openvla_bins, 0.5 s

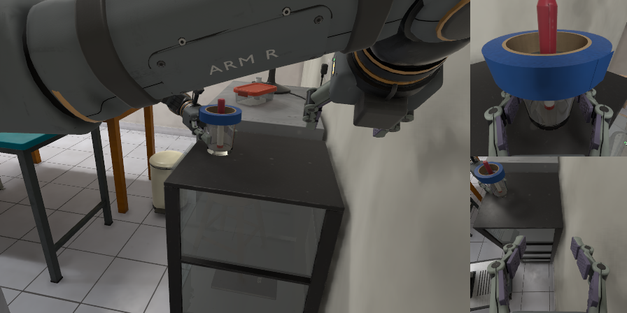R 140 -44 368, 12 25 96, 98 13 -16, 70. L -40 -57 806, 60 51 -61, -78 22 -59, 74. Camera 329, 6 -91 -41

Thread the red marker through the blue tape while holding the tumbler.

128 128 128 128 128 128 169 128 128 128 128 128 128 221
